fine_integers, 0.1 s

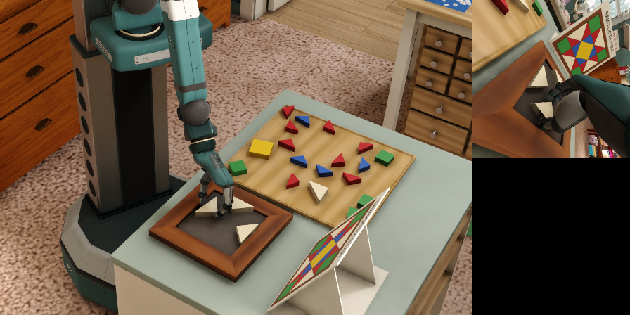R 609 -74 35, 12 -32 -94, 96 29 2, 37, tips 15 21 124, 24 73 126, 6 73 125. Base. Camera 1789 -756 1352, -64 41 -65, 51 86 4
60919,-7429,3490,16947,22717,-2772,3728,1485,2108,12447,2411,7339,12555,640,7333,12527,0,0,0

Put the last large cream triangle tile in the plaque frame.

60841,-7450,3573,16943,22725,-2765,3824,1497,2043,12451,2411,7377,12554,636,7373,12527,3,0,5
